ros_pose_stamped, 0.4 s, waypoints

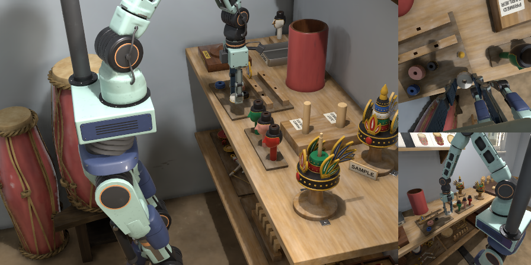R 413 154 87, 1 0 -100, -1 -100 0, 45. Base. Camera -64 -1462 1045, 17 82 -55, 97 -23 -4
pose: {position: {x: 0.4130, y: 0.1544, z: 0.0874}, orientation: {x: -1.000, y: 0.005, z: -0.004, w: 0.001}}
gripper: {position: 0.0446}
base: {forward: 0.0000, left: 0.0000, turn_left: 0.000}

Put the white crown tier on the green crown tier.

pose: {position: {x: 0.4075, y: 0.1184, z: 0.2206}, orientation: {x: -0.999, y: 0.034, z: 0.000, w: 0.003}}
gripper: {position: 0.0349}
base: {forward: -0.0001, left: 0.0000, turn_left: 0.000}
